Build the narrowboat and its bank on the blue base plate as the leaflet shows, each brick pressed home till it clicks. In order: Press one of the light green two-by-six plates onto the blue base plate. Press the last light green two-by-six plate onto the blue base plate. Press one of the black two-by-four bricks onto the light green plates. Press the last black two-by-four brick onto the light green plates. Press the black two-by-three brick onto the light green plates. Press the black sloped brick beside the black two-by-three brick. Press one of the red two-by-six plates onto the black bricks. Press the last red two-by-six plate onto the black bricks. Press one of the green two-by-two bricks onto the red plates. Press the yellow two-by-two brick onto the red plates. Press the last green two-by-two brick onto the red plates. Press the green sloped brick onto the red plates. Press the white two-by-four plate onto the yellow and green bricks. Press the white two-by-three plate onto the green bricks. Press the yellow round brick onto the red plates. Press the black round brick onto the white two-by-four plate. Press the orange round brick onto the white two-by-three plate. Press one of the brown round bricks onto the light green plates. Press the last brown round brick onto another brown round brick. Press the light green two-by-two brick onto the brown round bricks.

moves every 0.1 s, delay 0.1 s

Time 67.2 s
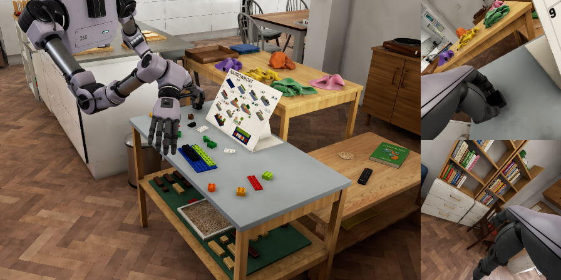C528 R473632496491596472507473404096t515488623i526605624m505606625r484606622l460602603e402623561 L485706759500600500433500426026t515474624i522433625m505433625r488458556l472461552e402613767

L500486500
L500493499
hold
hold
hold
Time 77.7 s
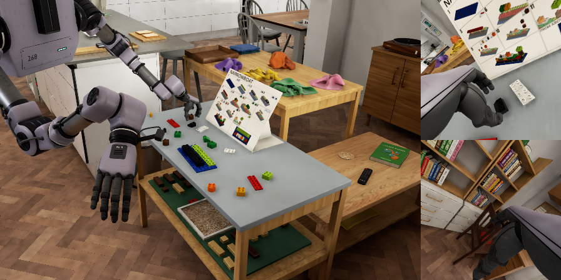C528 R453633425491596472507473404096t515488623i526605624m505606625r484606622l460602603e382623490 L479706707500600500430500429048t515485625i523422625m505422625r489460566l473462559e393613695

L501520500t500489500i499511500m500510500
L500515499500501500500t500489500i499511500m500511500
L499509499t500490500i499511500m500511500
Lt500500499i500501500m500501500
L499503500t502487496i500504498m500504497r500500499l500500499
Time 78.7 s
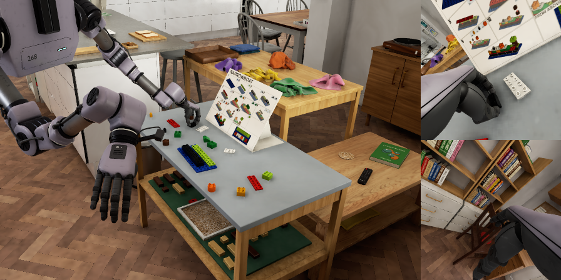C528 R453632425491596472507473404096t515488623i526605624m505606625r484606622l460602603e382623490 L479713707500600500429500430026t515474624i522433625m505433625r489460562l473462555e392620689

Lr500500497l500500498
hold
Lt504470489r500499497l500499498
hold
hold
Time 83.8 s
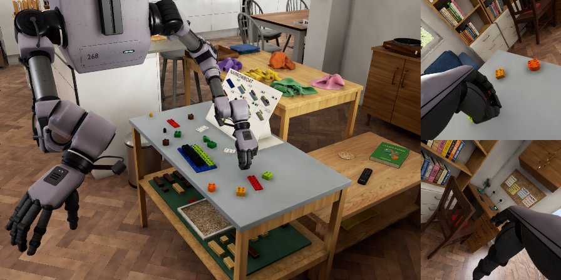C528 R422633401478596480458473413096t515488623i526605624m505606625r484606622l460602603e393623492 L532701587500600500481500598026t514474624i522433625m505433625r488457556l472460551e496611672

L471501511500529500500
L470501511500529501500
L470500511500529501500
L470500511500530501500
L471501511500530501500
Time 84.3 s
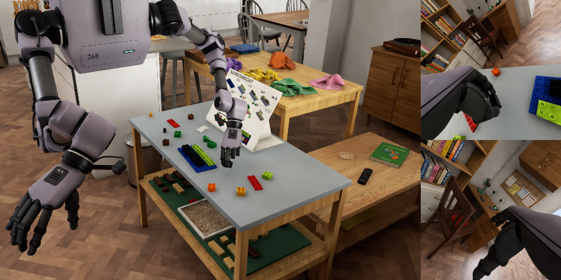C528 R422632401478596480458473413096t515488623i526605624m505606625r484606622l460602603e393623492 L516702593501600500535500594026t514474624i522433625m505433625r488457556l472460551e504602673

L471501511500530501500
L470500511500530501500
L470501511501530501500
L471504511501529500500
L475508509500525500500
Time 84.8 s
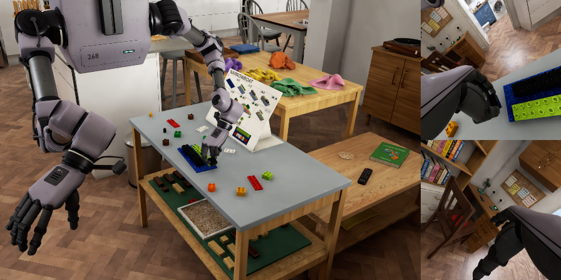C528 R422632401478596480458473413096t515488623i526605624m505606625r484606622l460602603e393623492 L500703599501600500579500561026t514474624i522433625m505433625r488457556l472460551e498608673

L480511508500520501500
L488513505501513501500
L495511502
L499508500
L500504500500501500500
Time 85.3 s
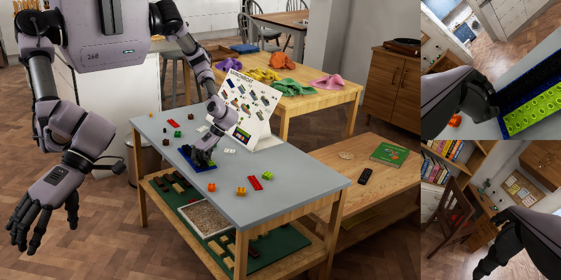C528 R422632401478596480458473413096t515488623i526605624m505606625r484606622l460602603e393623492 L494709601500600500590500543026t514474624i522433625m505433625r488457556l472460551e487618670

hold
hold
Lt505471490
hold
hold
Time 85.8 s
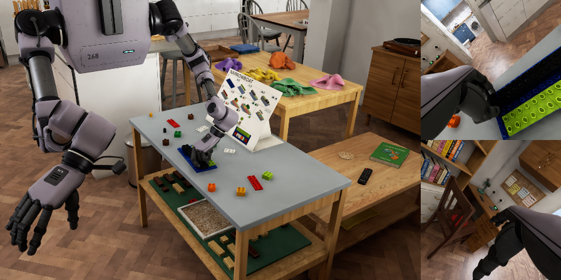C528 R422632401478596480458473413096t515488623i526605624m505606625r484606622l460602603e393623492 L494709601500600500591500542026t515474624i522433625m505433625r488457556l472460551e487619670

hold
hold
L499500500
hold
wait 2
L499502502
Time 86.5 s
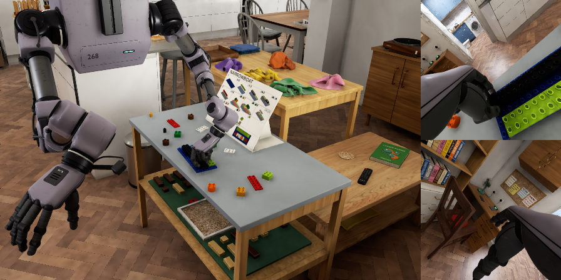C528 R422632401478596480458473413096t515488623i526605624m505606625r484606622l460602603e393623492 L494709601500600500591500542026t516474624i522433625m505433625r488457556l472460551e487619670

L498503504501501500500t503471490
L498503503
L499503500
L500503500
L500503500
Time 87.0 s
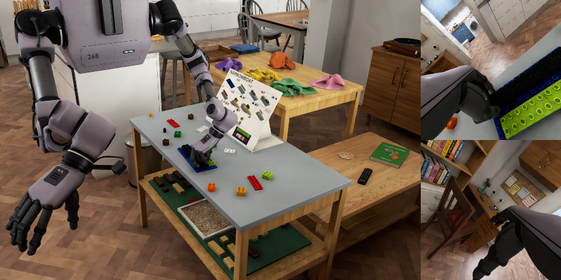C528 R422632401478596480458473413096t515488623i526605624m505606625r484606622l460602603e393623492 L493710602500600501591500542026t515474624i522433625m505433625r488457556l472460551e485620670

L500506500
L500509500
L501511500
L501512501
hold
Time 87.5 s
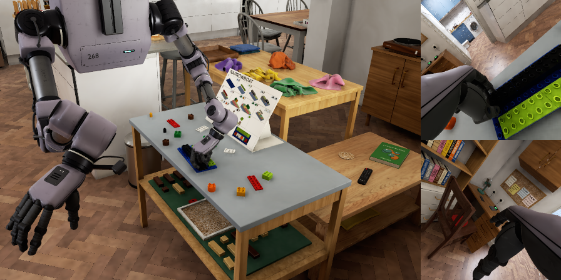C528 R423633401479596480458473413096t515488623i526605624m505606625r484606622l460602603e393623492 L493712602500600501591500541025t515473624i522433625m505433624r488457556l472460551e484621669

L500512501
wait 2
L500509501t502478493i499511497m500511496
L500507500t501492498i500504499m500504499
L500504500t500501500i500499500m500500501
L500502500m500499500
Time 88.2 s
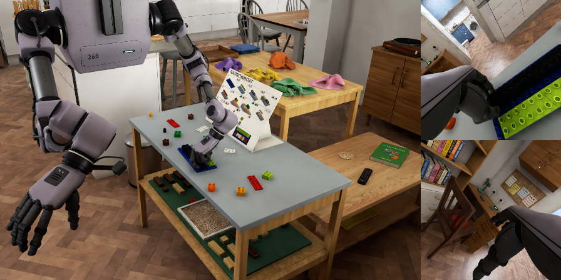C528 R422633401478596480458473413096t515488623i526605624m505606625r484606622l460602603e393623492 L493712602500600501591500541027t515475624i522433625m505433624r488457556l472460551e484621669

L500500500i500499500m500499500
L500499500t500501500i500499500
L500494500t500502500i500497500m500497500
L500488500t500506500i501493500m500493500r500501503l500501502
L500486501t500508500i501493500m500492500r500501505l501502505
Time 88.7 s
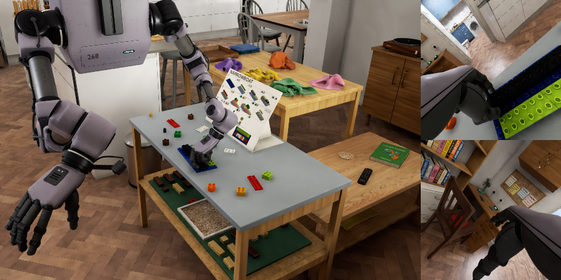C528 R422632401478596480458473413096t515488623i526605624m505606625r484606622l460602603e393623492 L493710602500600501591500542033t515477624i523429625m505430625r488457556l472460551e486619670

L500488500t500505500r500501505l501502506
L500493500i500498500r500501505l500501505
Lr500501505l500500504
Lr500501504
hold
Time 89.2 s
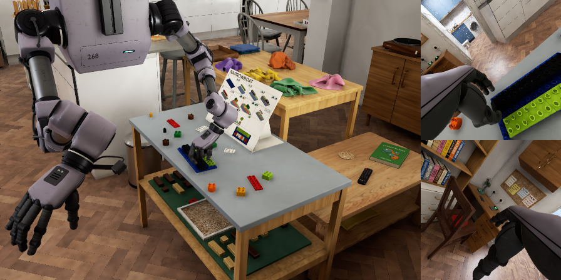C528 R422632401478596480458473413096t515488623i526605624m505606625r484606622l460602603e393623492 L493706602500600501591500542046t515484624i523423625m505423625r489459564l473462559e490615672

Li500499500
Lt500503501i501495501m500504499
Lt499512502i501487502m500520488
Lt500521501i502479501m500532468
Lt500523498i502480498m500526459
Lt500516497i501487497m500512468
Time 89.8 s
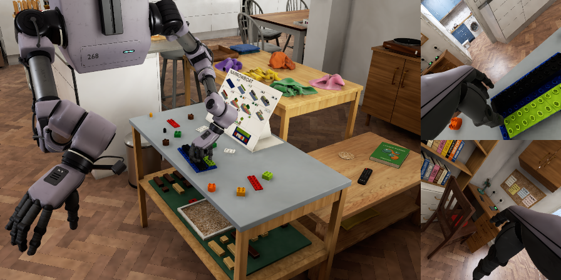C528 R422632401478596480458473413096t515488623i526605624m505606625r484606622l460602603e393623492 L493706602500600501591500542058t515500626i525404627m505451601r489460565l473462559e489615672

Lt500508498m500502482
Lm500500492
hold
L500499500t500499500i500499499
L504495498499500500500t501496501i500502499
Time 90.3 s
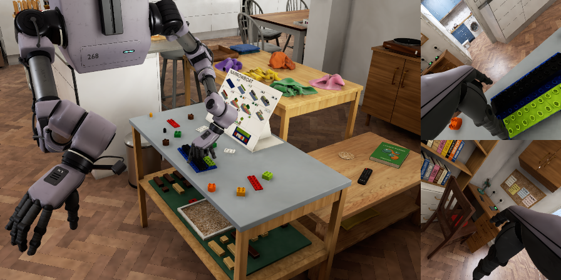C528 R422632401478596480458473413096t515488623i526605624m505606625r484606622l460602603e393623492 L493706602500600501591500542069t515512623i525400626m505456575r489460565l473462559e490615672

L510490495t500493501i499505499
L523490488t500490501i499508499
L536492481t500489500i499509497
L546497476500501500500t500490496i499509493
L552500473t500490491i499509489
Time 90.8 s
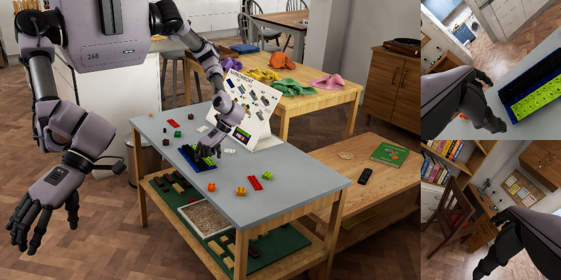C528 R422632401478596480458473413096t515488623i526605624m505606625r484606622l460602603e393623492 L505701596500600500591500541049t515498624i524412624m505456575r489460565l473462559e502615665

L552502471t500490487i499509487
L552503472t500492489i500504493
L552505472500501499500i500503496
L549507474t500499500
L543510477t500494500i499507497m500500498r500500499l500500499
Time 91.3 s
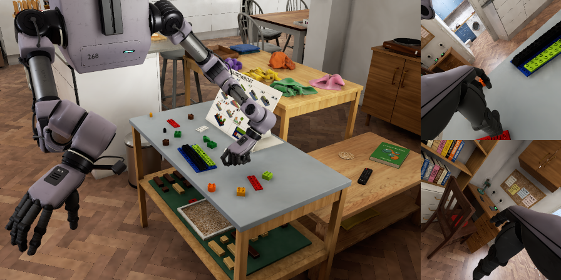C528 R422633401478596480458473413096t515488623i526605624m505606625r484606622l460602603e393623492 L534703581500600499592501540031t515485610i524423610m505456575r489460565l473462559e509629641

L533512482t500499500i500501500m500500499r500500501l500501500
L521512489t501495497i500504499m500500499r500500499l500500499
L510511495t500501498i500497501m500500501r500500501l500500501
L503508499
hold
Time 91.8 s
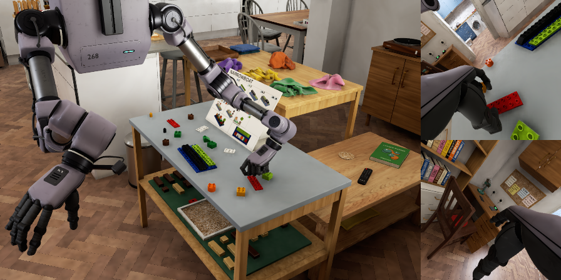C528 R422632401478596480458473413096t515488623i526605624m505606625r484606622l460602603e393623492 L547709574500600500592500540026t516482609i523425609m505456574r489460566l473462559e511633625

hold
L500500501
hold
hold
L501508501
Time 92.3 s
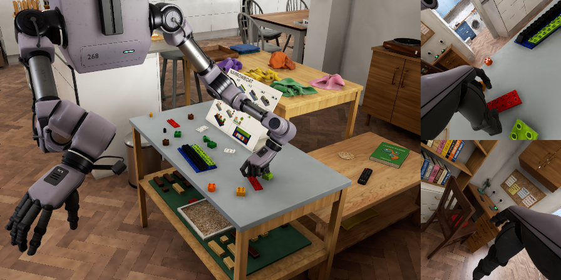C528 R422632401478596480458473413096t515488623i526605624m505606625r484606622l460602603e393623492 L547709574500600500592500540028t515483609i524424610m505456574r489460566l473462560e511633625

L501515501
L500519500
L500518500500500500500
L500513500
L500507500
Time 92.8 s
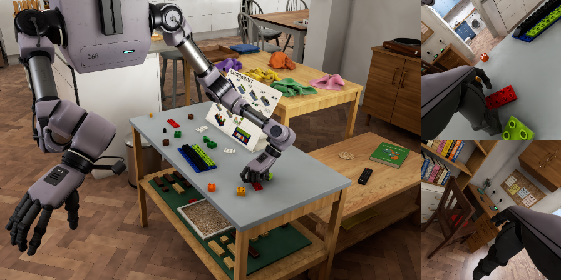C528 R422632401478596480458473413096t515488623i526605624m505606625r484606622l460602603e393623492 L547717574500600500592500540028t515483609i524424610m505456574r489460566l473462560e510635618

hold
hold
Lt500496500i500502500
Lt500493500i500505500
hold
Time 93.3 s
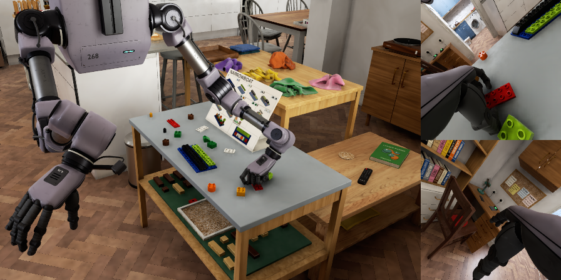C528 R422632401478596480458473413096t515488623i526605624m505606625r484606622l460602603e393623492 L547718574500600500592500540024t515480608i523426609m505456574r489460566l473462560e510635617

Li500505500
L500501500i500505500
Lt500499500i500505500
Lt500499500i500504500
Lt500501500i500500501
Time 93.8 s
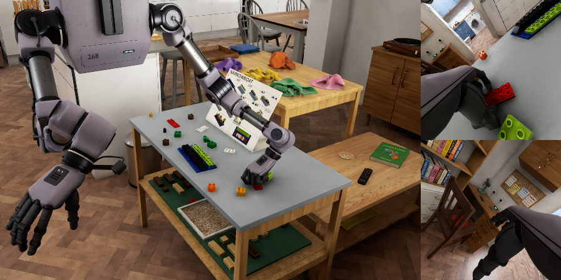C528 R422632401478596480458473413096t515488623i526605624m505606625r484606622l460602603e393623492 L547719574500600500592500540017t515477608i523433609m505456574r489460566l473462560e509635617

Lt500500499i500501499m500500499r500500499l500500499
Lt500498499i500503499m500500497r500500497l500500497
hold
Lt501496500i500504500m500500497r500500497l500500497
Li500504499m500500497r500500497l500500498
Lm500500497l500500498
Lt500496499i500504499m500500497r500500497l500500498
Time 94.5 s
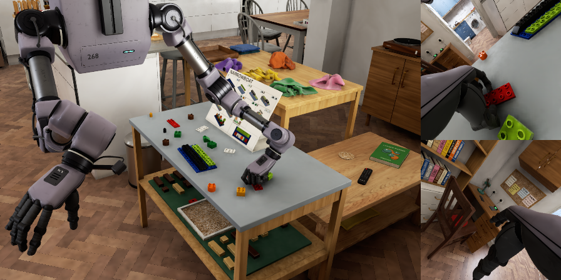C528 R422632401478596480458473413096t515488623i526605624m505606625r484606622l460602603e393623492 L547719574500600500592500540016t516476608i523434609m505456569r489460561l473462555e509635617

L500499500m500500497l500499498
L499495500
L496490499500501500500m500499498r500499498l500499498
L487483497500504500500
L479479495500507501500
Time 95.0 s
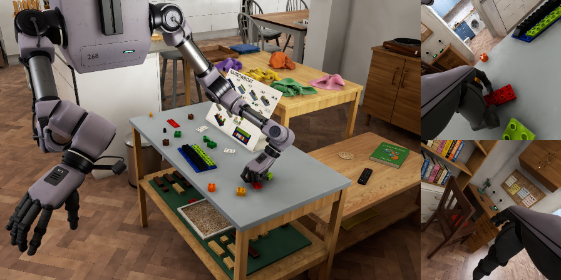C528 R422632401479596480458473413096t515488623i526605624m505606625r484606622l460602603e393623492 L544714573500600500593500538015t515475608i523434610m505455565r488459558l473461552e508635622

L475480495500509501500t501496499i500505498m500500499r500499499l500499500
L477483494500508500500
L482487495500506500500
L489493497500504501500
L495497499
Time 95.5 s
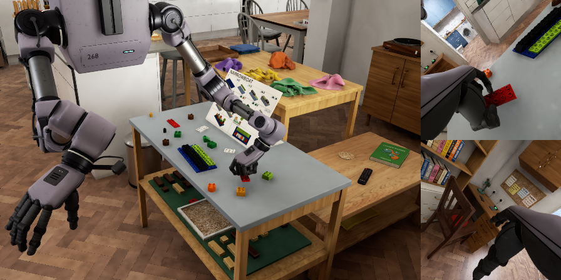C528 R422632401478596480458473413096t515488623i526605624m505606625r484606622l460602603e393623492 L534706571500600500597500525015t515475609i523435609m505455564r488458557l472460552e504636628

hold
hold
hold
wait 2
B498499503
B494496514
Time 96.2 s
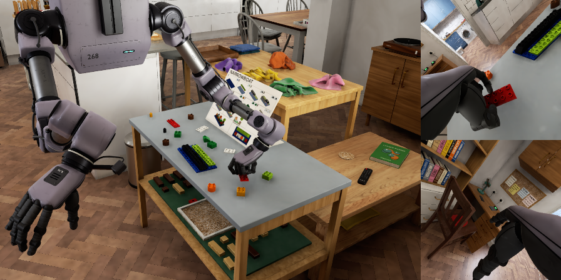C528 R423632401479596480459473413096t515488623i526605624m505606625r484606622l460602603e393623492 L533705571500600500597500525015t515475609i523435609m505455564r488458557l472460552e504636628

B488492528
B481487542
B476483554
B472480564
B470478568
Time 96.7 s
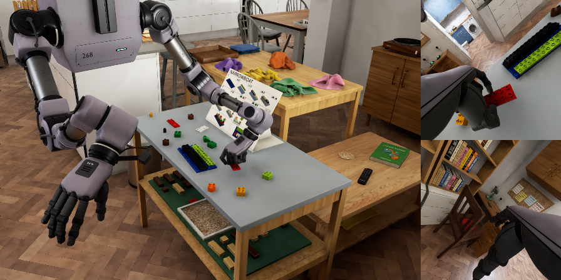C528 R442633411482596477474473407096t515488623i526605624m505606625r484606622l460602603e398623496 L522706597500600500591500541015t515475609i523435609m505455564r488458557l472460552e483636648

B469477572
B470478569
B472479567
B475481560
B479485549
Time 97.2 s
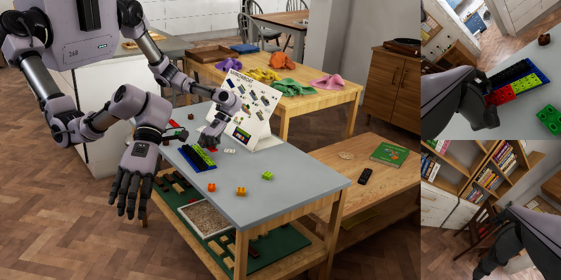C528 R467633431488596473499473404096t515488623i526605624m505606625r484606622l460602603e403623502 L497706632500600500577500563015t515475609i523435609m505455564r488458557l472460552e446636672

B484489535
B490493521
hold
hold
hold
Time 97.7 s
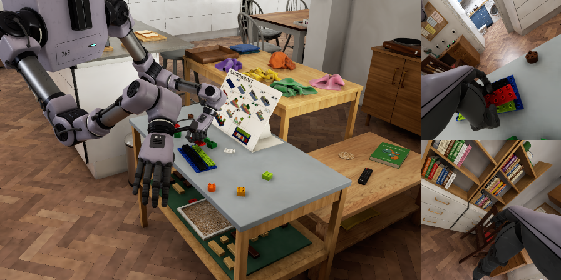C528 R473632438491596472505473404096t515488623i526605624m505606625r484606622l460602603e403623504 L488706640500600500573500569015t515475609i523435609m505455564r488458557l472460552e435636676

hold
hold
hold
L495496496500502500500
L489493492500505500500
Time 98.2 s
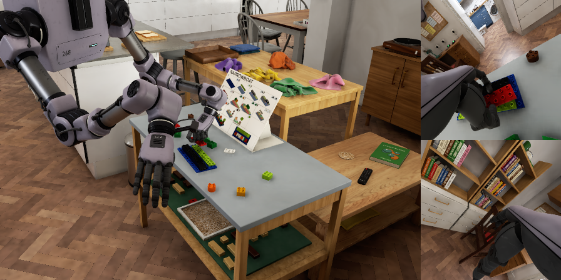C528 R473632438491596472505473404096t515488623i526605624m505606625r484606622l460602603e403623504 L488705640500600500574500568015t515475609i523435609m505455564r488458557l472460552e435636676

L481499485500508500500
L476506480500510500500
L481510484500508500500
L491510493
L498507499
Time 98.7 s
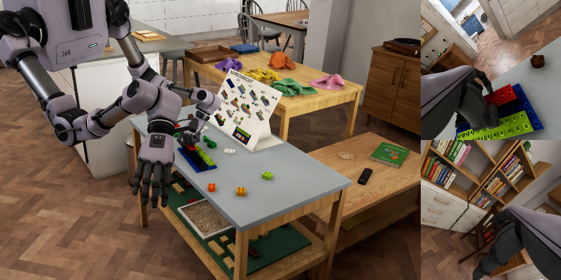C528 R473632437491596472505473404096t515488623i526605624m505606625r484606622l460602603e403623504 L478708632500600500582500557015t515475609i523435609m505455564r488458557l472460552e428642670

L500503500
L499501499500501500500
L500501499
hold
hold
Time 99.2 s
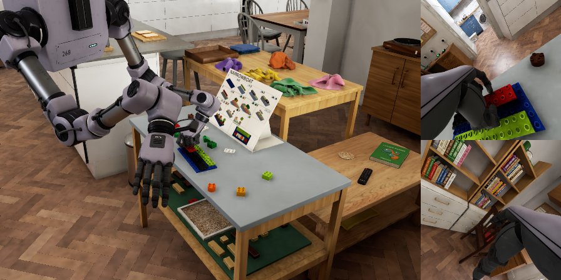C528 R473632438491596472505473404096t515488623i526605624m505606625r484606622l460602603e403623504 L478709632500600500582500557015t515475609i523435609m505455564r488458557l472460552e428642668

hold
L500502501
L500503501500501500500
L499503500
L500503500
L500504500
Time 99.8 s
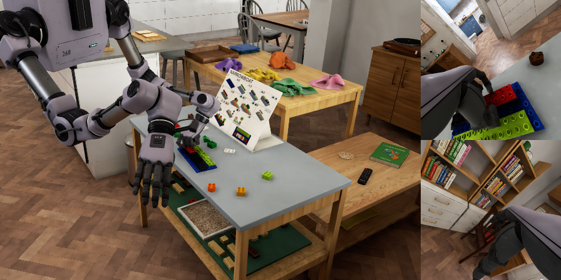C528 R473632438491596472505473404096t515488623i526605624m505606625r484606622l460602603e403623504 L478710632500600500583500556015t515475609i523435609m505455564r488458557l472460552e428642668

L500504500
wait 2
Lt500497499i500504499
L500501500t500499500i500501500
L500500501t500501500i500499500
L500499500
L500496500t500502500i500499500
L500492500t500503500i500497500m500501502r500501502l500501502
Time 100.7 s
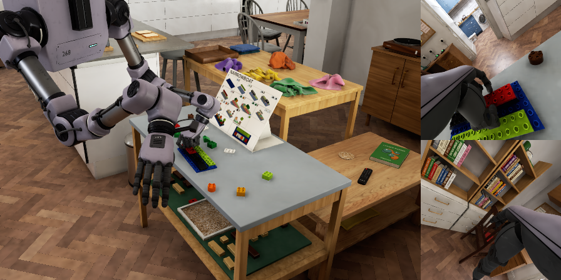C528 R473633438491596472505473404096t515488623i526605624m505606625r484606622l460602603e403623504 L478710632500600500583500556016t515476608i523434609m505455564r488458557l472460552e428642668

L500490501t500501500i500497500m500501505r500501505l500501504
L499492501i500497500m500501507r500502506l500501504
L499495499m500500506r500501505l500501504
L500498499m500500504r500501504l500501503
Lm500500503
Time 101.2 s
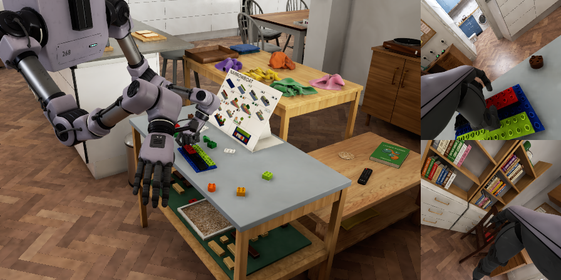C528 R473632438491596472505473404096t515488623i526605624m505606625r484606622l460602603e403623504 L478706632500600500583500556019t515477608i523430609m505457572r489460564l473462558e428642670

Lr500500502
Ll500500501
hold
L501500500
hold
L501500500
hold
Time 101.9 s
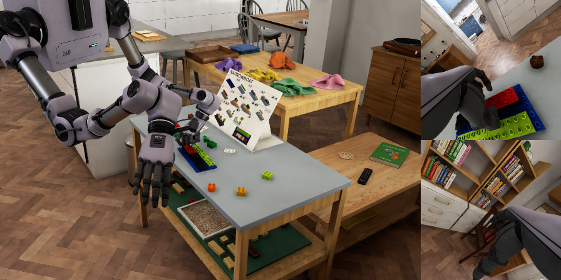C528 R473632438491596472505473404096t515488623i526605624m505606625r484606622l460602603e403623504 L479706632500600500583500556019t515477608i523430609m505457574r489460566l473462560e428641670

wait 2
L500502500t500497500i500503500
L500503500t500493500i499506500
L500503499t500490500i499509500
L500502500t500497500i500502500
L500502500t501498498i500503498m500500499r500500499l500500499
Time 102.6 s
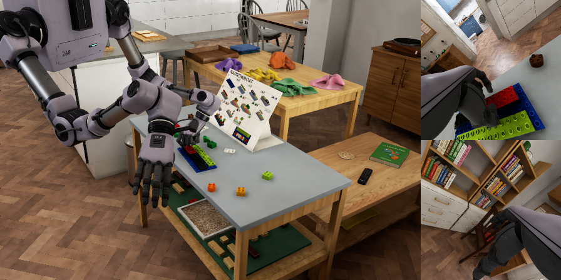C528 R473632438491596472505473404096t515488623i526605624m505606625r484606622l460602603e403623504 L479707632500600500583500556008t515470608i522437609m505457574r489460566l473462560e428642669

L500503500t500506500i500501500m500499500r500500501l500501500
L499504500t500502501i500504501m500500501r500500501
L499505500t500498501i500503501m500500501
L500509501i500503500
L501513501t500498499r500500499l500499500
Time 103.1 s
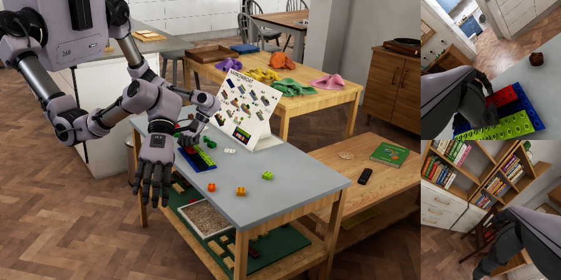C528 R473632438491596472505473404096t515488623i526605624m505606625r484606622l460602603e403623504 L479709632500600500583500556009t516472609i522440610m505457575r489460567l473463560e428642668

L500516501t500491497i499509496m500500498r500500498l500499498
L499520501t502485494i499516492m500500497r500500497l500500497
L499521501t502480493i498520491m500500497r500500497l500500497
L499523501t502481494i498520492m500500497r500500497l500500498
Lm500500497r500500497l500500498
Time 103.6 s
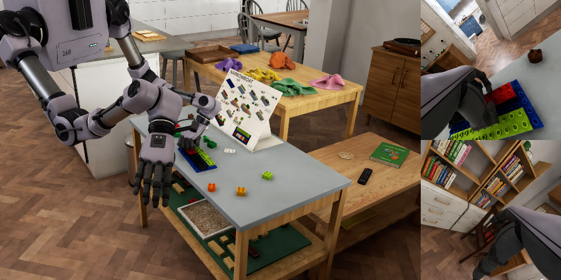C528 R473633438491596472505473404096t515488623i526605624m505606625r484606622l460602603e403623504 L479712633499600500583501556009t516470604i523436606m505456572r489460563l473462556e429643666

L498500498500500500500t502482496i498521494m500500497r500500497l500500498
L498500498
Lt502480492i498519490m500500497r500499497l500499498
Lm500500497l500499498
Lm500500497r500499497l500499498
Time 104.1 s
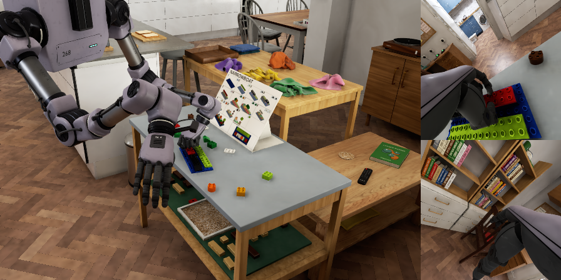C528 R473633438491596472505473404096t515488623i526605624m505606625r484606622l460602603e403623504 L479711632499600501583501556007t514470607i522440609m505456567r488459559l473462553e428643666

L500504500m500500497r500499498l500499498
L500502500m500499498
hold
L499501500
L499500500
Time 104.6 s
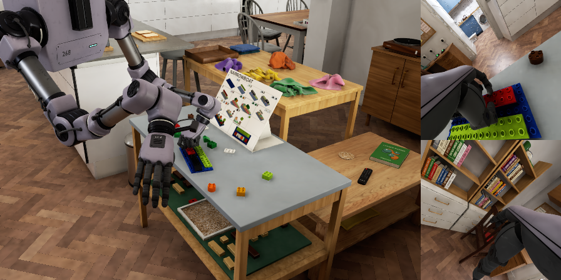C528 R473632438491596472505473404096t515488623i526605624m505606625r484606622l460602603e403623504 L479711632499600500583500556007t514469608i522440609m505455563r488458556l472461551e428643667

L499499500t503487494i499513493m500500499r500499499l500499500
L500494500t501496498i500504498m500500499r500499500l500499500
L500489504499501499500t501500500i500499500m500500501r500501500l500501500
L499489516499504499500t501501500i500498500m500500501r500501501l500501500
L497492529500506500500t501502500i500498500
